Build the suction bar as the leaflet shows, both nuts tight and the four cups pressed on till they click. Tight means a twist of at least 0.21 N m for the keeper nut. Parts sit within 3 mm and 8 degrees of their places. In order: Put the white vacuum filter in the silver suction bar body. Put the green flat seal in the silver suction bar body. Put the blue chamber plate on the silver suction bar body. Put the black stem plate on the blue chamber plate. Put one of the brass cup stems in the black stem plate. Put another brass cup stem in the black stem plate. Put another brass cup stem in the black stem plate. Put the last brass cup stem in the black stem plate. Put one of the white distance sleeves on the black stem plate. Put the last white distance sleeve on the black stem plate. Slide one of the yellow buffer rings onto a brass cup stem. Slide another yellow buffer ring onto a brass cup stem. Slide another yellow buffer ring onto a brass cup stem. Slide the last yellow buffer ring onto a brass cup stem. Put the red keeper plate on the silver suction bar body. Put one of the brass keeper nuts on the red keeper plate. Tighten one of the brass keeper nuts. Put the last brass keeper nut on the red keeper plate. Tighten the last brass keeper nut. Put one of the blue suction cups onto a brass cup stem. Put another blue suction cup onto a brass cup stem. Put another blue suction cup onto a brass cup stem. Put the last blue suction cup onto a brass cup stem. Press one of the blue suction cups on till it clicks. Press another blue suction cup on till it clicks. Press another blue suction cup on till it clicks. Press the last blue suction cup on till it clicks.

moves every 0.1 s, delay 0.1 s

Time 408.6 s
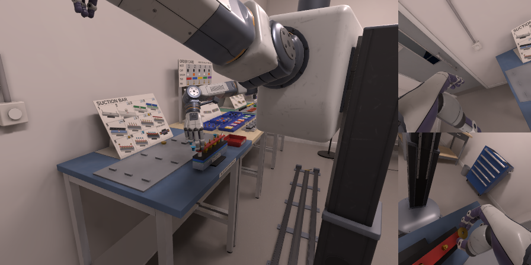C516 R501574457510600500504499400020t515530624i524565625m506566626r490540566l478539559e564516516 L455469376500600500598500482096t515512623i521394624m504394625r487393622l472396602e470466302

Rt503525491i497485495m500487495r500500497l501501497
Rt501516495i498489497m500491497r500500497
Rl500500498
Rr500500497l500500498
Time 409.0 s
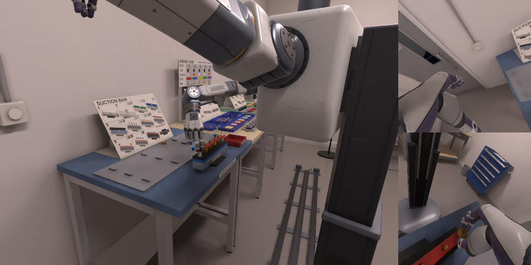C516 R501574457510600500504499400019t515530624i524564626m506564625r490540561l479540555e564516516 L455469376500600500598500482096t515512623i521394624m504394625r487393622l472396602e470466302

Rl500500498
R500500500500504500500
R500501501501520500500r500501498l500501498
R500501501501536500500
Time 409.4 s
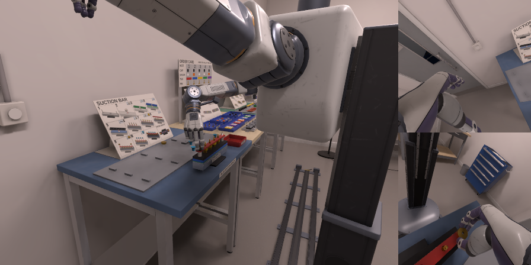C516 R501574457510600500500500400019t515530624i524563626m506564625r490540559l479540553e565516516 L455470376500600500598500482096t515512623i521394624m504394625r487393622l472396602e470466302

R501500501500545500500e537495515
R501501501499544500500t502520493i497488496m500490496r499501499l500501499
R500501501499540500500t503522492i497486495m500489495
R500500501500536500500t503525491i497485495m500488495r500501499
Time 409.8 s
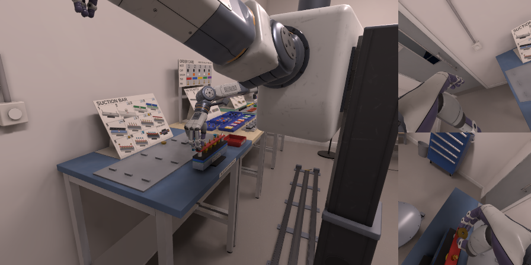C516 R502574457508599494444500417018t514530624i524563626m506564625r490541557l478541551e577515522 L455469376500600500598500482096t515512623i521394624m504394625r487393622l472396602e470466302

R501500500500534500500r500502499
R501500500500533500500t503521493i498487496m500490496
R501501500500533500500t502517494i498489496m500492497
R501501500500533500500t503517495
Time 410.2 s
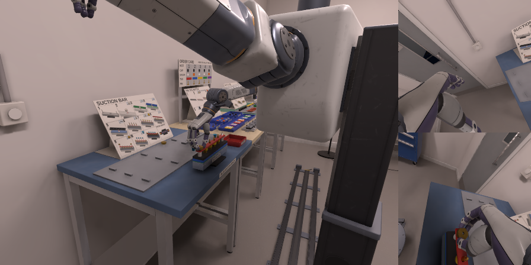C516 R502574457505599491412500452018t514530624i524563626m506564625r490543556l478542551e584514524 L455470376500600500598500482096t515512623i521394624m504394625r487393622l472396602e470466302

R500500500500533500500t503519494m500491497
R500500500500534500500t504521493i497487496m500490496
R500500500500534500500t504524491i497486495m500488495
R500501500500533500500t504521493i498487496m500490496e489520490
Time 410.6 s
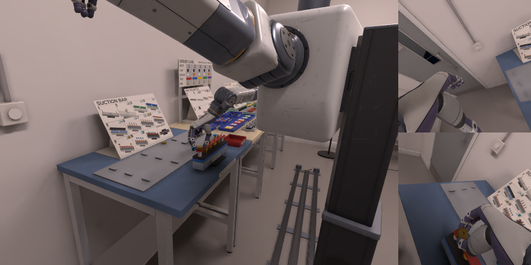C516 R502574457500599490400500496018t514530624i524563625m506564625r490543556l478542551e586522522 L455470376500600500598500482096t515512623i521394624m504394625r487393622l472396602e470466302

R500501500500533500500t505524491i498486495m500488495
R500500500500533500500t505521493i497487496m500490496
R500500499500533499500t505524491i497486495m500489495
R500501499500533499500t505521493i497487496m500490496e474520482
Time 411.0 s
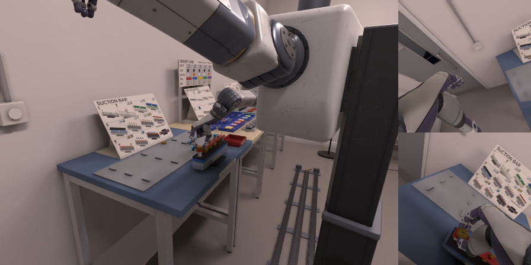C516 R502574457495599490409500541018t514530624i524563625m506564625r490543556l478542551e581530517 L455469376500600500598500482096t515512623i521394624m504394625r487393622l472396602e470466302

R500501499500532499500t505524491i497486495m500489495
R500500499500533500500t506525491i497486495m500488495
R500500499500533499500
R500501499500532499500t507525491e470507480
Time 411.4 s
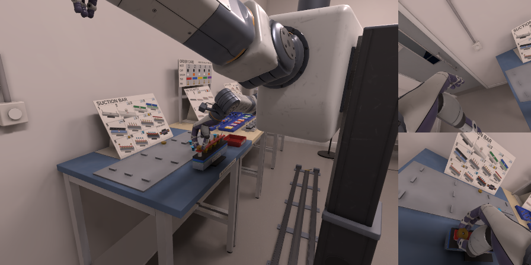C516 R501574457491599493436500577018t512530624i524562625m506564625r490543556l478542551e572539509 L455470376500600500598500482096t515512623i521394624m504394625r487393622l472396602e470466302

R500501498500528499500e461474496
R500500499501522499500e459453506
R500500500501514499500t510524491m499486495e473464506
hold
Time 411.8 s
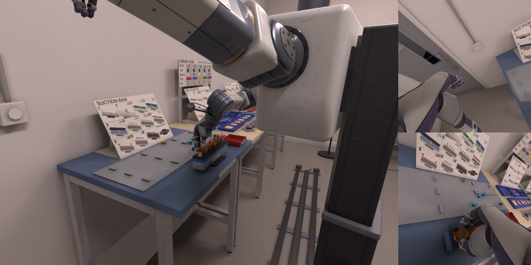C516 R501574457490599497467500594018t511531623i525562625m506565625r490543556l478542551e558532505 L455469376500600500598500482096t515512623i521394624m504394625r487393622l472396602e470466302

hold
Rt512524491i496485494m500486494
hold
Rt506513496i498492497m500493497
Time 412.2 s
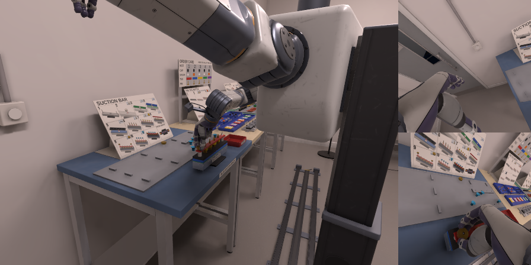C516 R501574457490599497469500595018t512531624i524562625m506565625r490543556l478542551e555528505 L455470376500600500598500482096t515512623i521394624m504394625r487393622l472396602e470466302

Rt499501500i501500500m499500500
Rt499498500i501502500m499503500
Rt499497500i500504500m500504500
Rt501491500i500510500m500509500r500499502l500499501
Rt503491500i500511500m501507500r500500504l501498505
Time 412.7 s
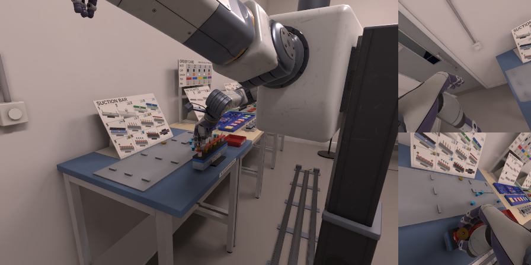C516 R501574457490599497469500595023t511528624i525565626m505567625r490543556l478542551e555528505 L455470376500600500598500482096t515512623i521394624m504394625r487393622l472396602e470466302

Rt503494501i499506500m501504500r500499503l500499504
R500500500t503498501r500498506l501498504
Rt502500500i499499500l500499504
Rr500500503l501499504
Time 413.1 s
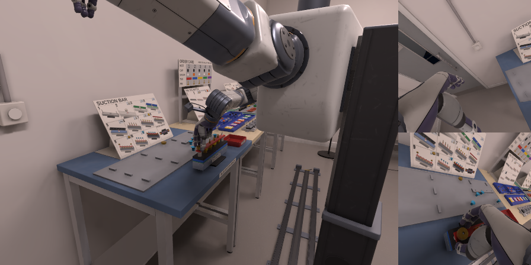C516 R501574457490599497469500595039t514520625i524574626m506574625r490541560l478540555e555528505 L455470376500600500598500482096t515512623i521394624m504394625r487393622l472396602e470466302

Rr500500502
Rr500500502
hold
R500500500500497500500e501495504
R500500501500482500500r500500501e506476516
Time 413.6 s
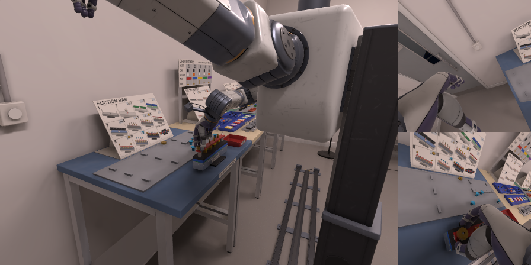C516 R501574457490599497469500595038t515520624i524574626m506574625r490541565l479539559e555528505 L455470376500600500598500482096t515512623i521394624m504394625r487393622l472396602e470466302

R501499502500466500500e517464527
R501499503500456500500
R501499502500453500500
R500500501500453500500
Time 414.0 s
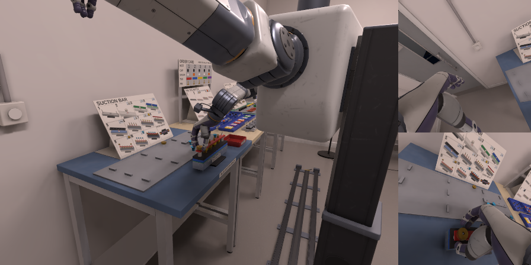C516 R501575457493600494436500577038t515520624i524574626m506574625r490540566l479539559e561518514 L455470376500600500598500482096t515512623i521394624m504394625r487393622l472396602e470466302

R500499501500453500500
R499499501499453501500
R499499501499453501500e526469513
R500500500499453500500
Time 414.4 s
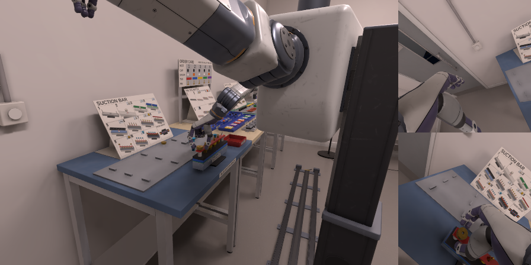C516 R502575457498600491403500522038t515520624i524574626m506574625r490540566l479539559e575508522 L455470376500600500598500482096t515512623i521394624m504394625r487393622l472396602e470466302

R500499500499454500500
R498499501499463501500e489456498 Le500500500
R497498501499472501500
R499499501499477500500
